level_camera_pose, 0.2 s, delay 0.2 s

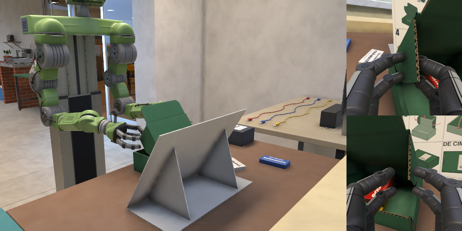R -126 355 1087, 89 19 -41, -43 9 -90, 28, tips 18 -22 147, 18 22 146, -18 21 146, -18 -21 146. L 54 362 1220, 47 18 -86, -87 -10 -49, 0, tips 18 10 144, 18 -6 143, -18 -6 143, -18 8 144. Base. Camera 484, 0 23 97, 100 1 0
R468589522589519459457509410028t500500500i500500500m500500500r500500500 L514591555547518414413490451000t500500500i500500500m500500500r500500500 B500500500

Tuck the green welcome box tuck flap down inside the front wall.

R464582532586531459463482409046t500491500i500509500m500510500r500491500 Lt500495498i500507497m500506498r500489494
